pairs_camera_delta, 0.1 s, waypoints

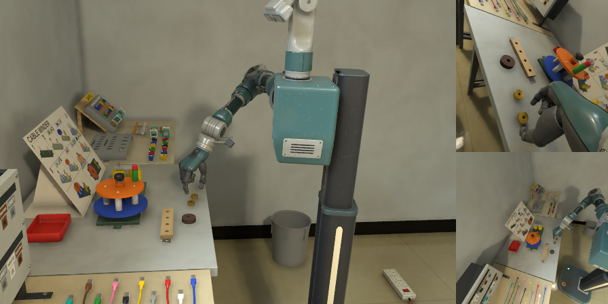R -119 126 1461, -3 95 32, -71 21 -67, 31, tips 15 15 124, 15 79 125, 7 43 74, -10 40 66, -21 40 60. Base. Camera 1456, 3 -95 -32

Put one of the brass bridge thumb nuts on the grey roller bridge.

position x=+0 y=+3 z=+1 grip=-1 thumb thumb_x=+0 thumb_y=+3 thumb_z=+0 index index_x=+0 index_y=-2 index_z=+0 middle middle_x=+0 middle_y=+0 middle_z=-1 ring ring_x=+0 ring_y=+0 ring_z=+0 little little_x=+0 little_y=+0 little_z=+0 | base forward=+0 left=+0 turn_left=+0.0
